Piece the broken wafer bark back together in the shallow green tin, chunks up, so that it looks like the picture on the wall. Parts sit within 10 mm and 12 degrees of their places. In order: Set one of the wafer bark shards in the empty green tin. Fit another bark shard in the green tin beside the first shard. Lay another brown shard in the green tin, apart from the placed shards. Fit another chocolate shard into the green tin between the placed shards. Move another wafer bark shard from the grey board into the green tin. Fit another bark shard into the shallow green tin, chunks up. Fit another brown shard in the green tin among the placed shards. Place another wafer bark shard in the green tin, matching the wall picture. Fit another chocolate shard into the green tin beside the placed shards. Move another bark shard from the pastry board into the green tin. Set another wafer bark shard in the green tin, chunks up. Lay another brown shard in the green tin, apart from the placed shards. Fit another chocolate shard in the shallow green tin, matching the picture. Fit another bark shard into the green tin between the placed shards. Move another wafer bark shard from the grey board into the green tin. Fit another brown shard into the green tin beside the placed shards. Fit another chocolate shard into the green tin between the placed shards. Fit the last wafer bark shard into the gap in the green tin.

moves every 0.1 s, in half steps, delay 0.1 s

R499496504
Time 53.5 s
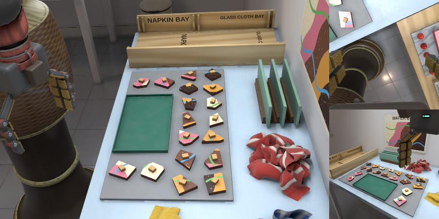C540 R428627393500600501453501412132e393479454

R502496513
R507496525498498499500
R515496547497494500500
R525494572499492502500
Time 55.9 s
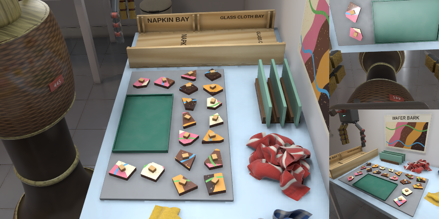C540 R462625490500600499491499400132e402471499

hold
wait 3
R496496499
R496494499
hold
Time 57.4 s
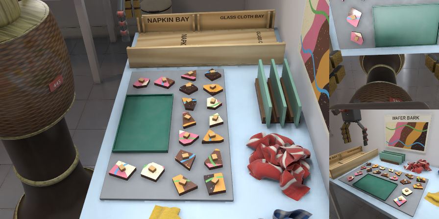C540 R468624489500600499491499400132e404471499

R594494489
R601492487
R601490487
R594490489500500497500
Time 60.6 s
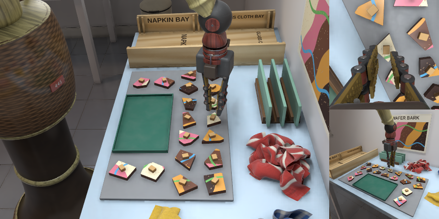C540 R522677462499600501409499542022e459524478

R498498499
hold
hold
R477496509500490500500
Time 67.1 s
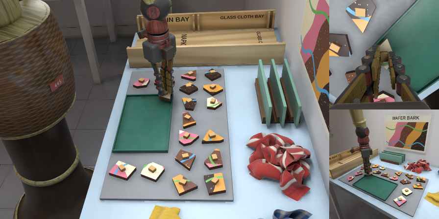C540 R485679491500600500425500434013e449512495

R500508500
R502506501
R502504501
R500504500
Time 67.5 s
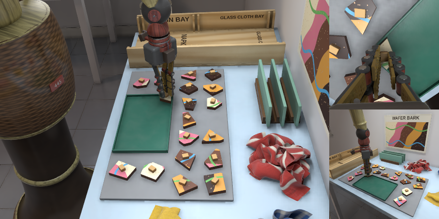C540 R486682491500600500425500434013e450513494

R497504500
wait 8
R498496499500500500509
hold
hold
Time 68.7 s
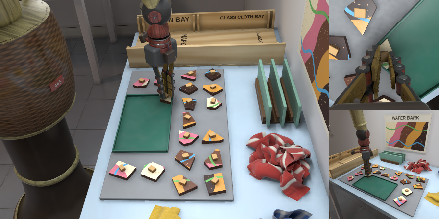C540 R486683491500600500425500434013e451514494

hold
hold
hold
hold
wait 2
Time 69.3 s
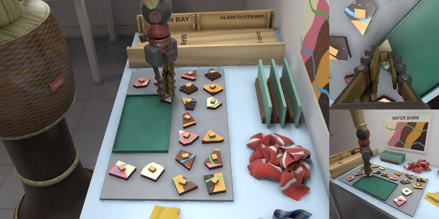C540 R486683491500600500425500434019e451514494

hold
R497490500
R497476500498500499500
R504464498498496499504
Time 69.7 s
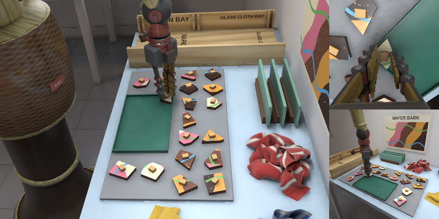C540 R486682491500600500425500434022e451514494

R517462493500492500500
R539472486500484500500
R565486480500476500500
R586496474500466500500
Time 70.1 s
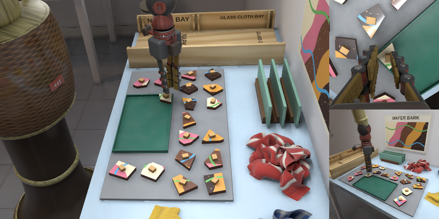C540 R492676490500600500430500428022e449510494

R601498469500460500500
R604496469500460500500
R593494472498464499500
R571496479500472497500
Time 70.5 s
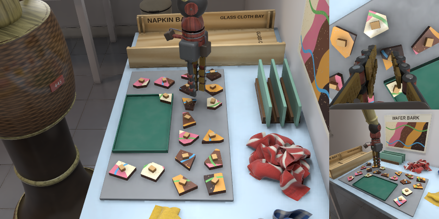C540 R515676483499600500455500411026e457519491

R548500484500480497500
R528504490498488499500
R515504495498494499500
R504502498
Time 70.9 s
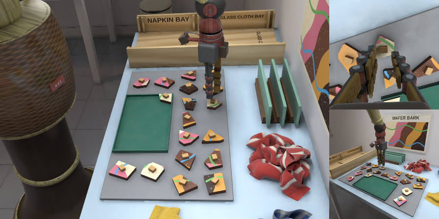C540 R522677481500600500464500407026e459522490

R500498500501498498500
hold
hold
hold
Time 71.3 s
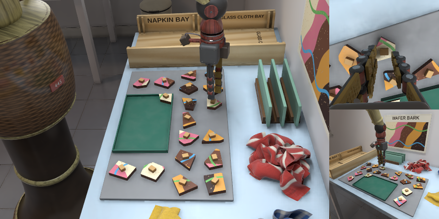C540 R523677481500600500465500406026e460523490

hold
R497506500500502500500
R496514499500504500500
R496520499500504500500
R498520499
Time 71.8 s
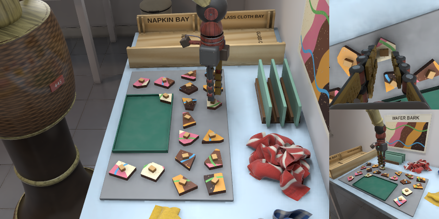C540 R523680481500600500463500407026e461525490

R497518500
R497510500
R497502500
R498498499
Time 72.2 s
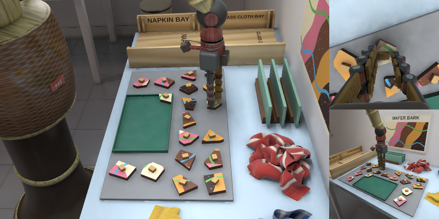C540 R523683481500600500463500407026e462528490

R498496499500500500489
hold
hold
R496498499
hold
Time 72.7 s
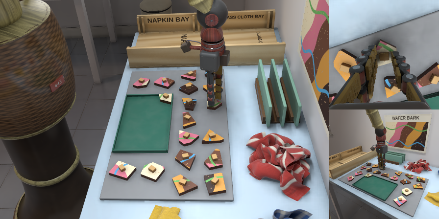C540 R523683481500600500463500407022e462528490

hold
hold
R497496500
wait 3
R497482500
R496466499500502500500
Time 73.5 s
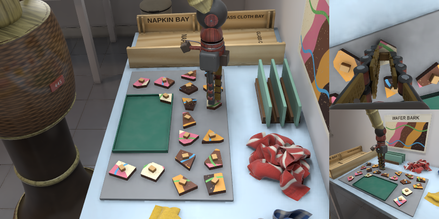C540 R523683481500600500463500407017e462528490

R490456499498510499500
R480458499500524500500
R467466501501542498500
R457474500501558498500
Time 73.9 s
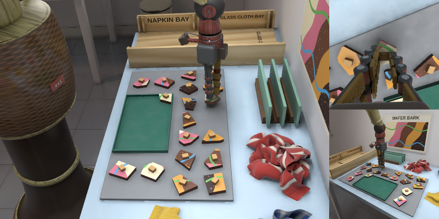C540 R521677481500600499456500410017e459522490

R443486501500574500500
R436494500502584501500
R432496502502588501500
R432498502502588501500
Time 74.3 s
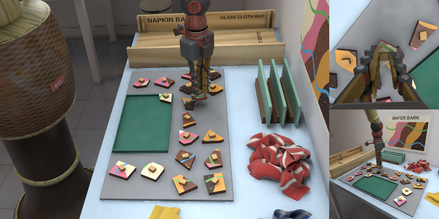C540 R511674482501600500419500442017e454516490

R435496502500590500500
R435498502500590500500
R435496502500590500500
R434498503502586501500
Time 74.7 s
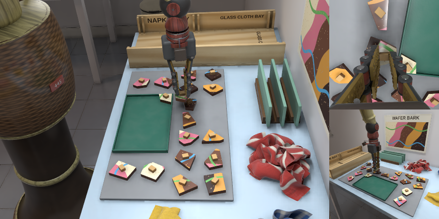C540 R498674482501600500400501501017e450511490

R441496501500578500500
R449498501500568500500
R463504500500552500500
R473512500502534501500
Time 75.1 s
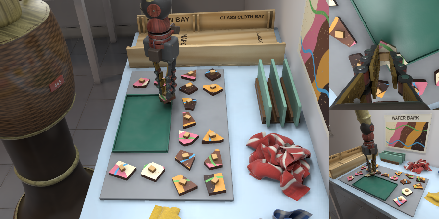C540 R485674482500600500418501558017e445508489

R484522500500518500500
R491524498500510500500
R496516499
hold
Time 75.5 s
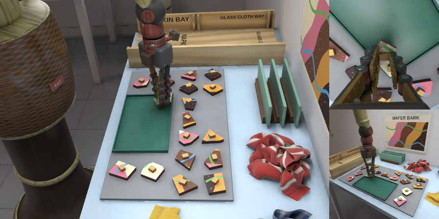C540 R483678482500600500426500568017e447511489

R497496500
hold
hold
hold
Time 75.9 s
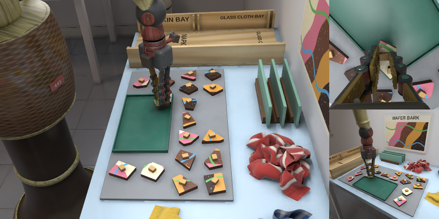C540 R482679482500600500427500568017e447511488

R498498499
R497502500
R497504500
R497506500
